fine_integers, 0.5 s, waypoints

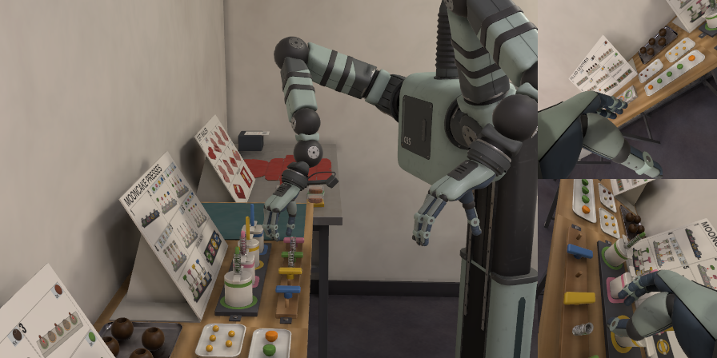R 429 -62 96, 0 0 -100, 90 44 0, 28, tips 13 19 104, 20 60 106, 5 59 105, -8 34 55. L 307 471 273, 0 0 -100, -100 0 0, 81, tips 13 10 103, 18 -89 104, 3 -89 105, -11 -90 102. Base. Camera 805 1329 625, -23 -94 -26, -97 25 -2
42865,-6222,9645,-16656,-26614,-33,2835,1258,1859,10447,2037,5964,10556,530,5944,10534,-825,3396,5507,30735,47104,27284,22207,-22186,1,8060,1259,1027,10332,1776,-8898,10428,334,-8947,10526,-1057,-9014,10208,0,0,0

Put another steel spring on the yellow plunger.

40337,-7009,7074,-16646,-26613,-20,2876,1246,1872,10446,2040,5959,10558,530,5981,10543,-823,3396,5517,30731,47126,27280,22217,-22199,-21,8060,1259,1026,10332,1776,-8897,10428,334,-8946,10526,-1057,-9014,10208,7,0,1
